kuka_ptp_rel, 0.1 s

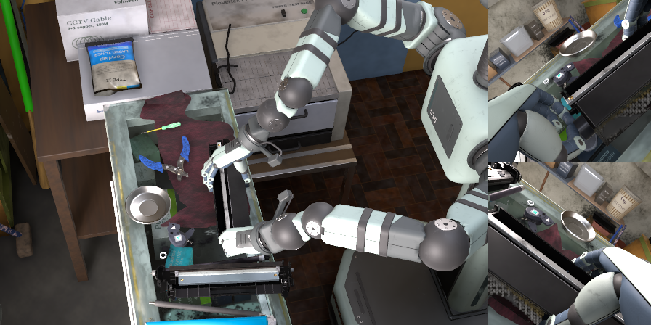R joints 121 4 57 80 50 1 3, 612 11 34, 4 24 -97, 99 -15 0, 65, tips 9 -1 105, 18 76 106, 4 77 106, -10 78 102. L joints 117 37 56 85 35 -11 -38, 620 155 22, -7 -32 -94, -98 19 1, 0, tips 14 -32 88, 16 -44 89, 6 -37 59, -8 -34 53. Torso joints 705. Camera 829 1008 1500, -15 -58 -80, -98 21 2

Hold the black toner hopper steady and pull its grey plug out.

R: GRIP(50.2)
R: SET_thumb({thumb_x 1.4, thumb_y 0.0, thumb_z 0.1})
L: SET_thumb({thumb_x -0.1, thumb_y -2.4, thumb_z -0.4})
